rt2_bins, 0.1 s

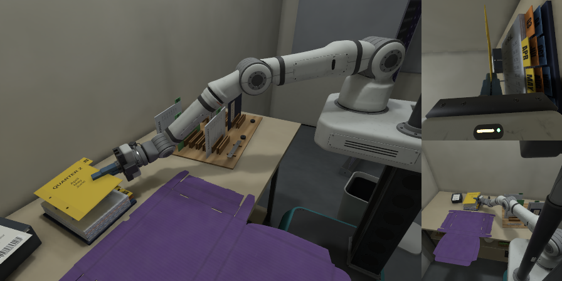R 698 640 108, 39 91 -12, 1 -13 -99, 1. Base. Camera 125 904 535, 46 -73 -51, -86 -51 -3

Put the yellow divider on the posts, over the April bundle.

0 128 128 126 128 128 128 254 128 128 128
